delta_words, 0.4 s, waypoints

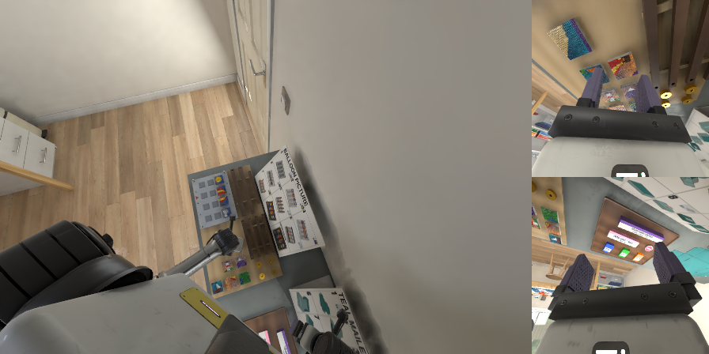R 128 717 -244, -17 98 -13, 79 6 -61, 94. L -141 899 35, 0 100 0, 98 0 -22, 50. Base. Camera 1794, 0 93 36, 100 0 0

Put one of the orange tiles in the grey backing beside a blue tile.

R right 0 L right 26 down 13 near 73 ccw 31 B500500500
